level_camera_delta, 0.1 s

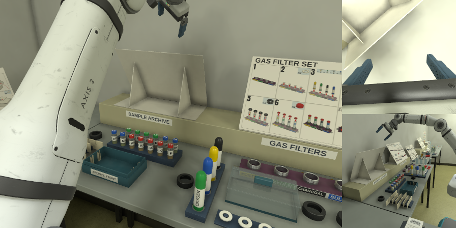R 0 -5 915, -7 64 77, -64 -62 45, 110. Camera 486, 1 37 93, 100 -3 0

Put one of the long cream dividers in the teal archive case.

R491500529505493491500
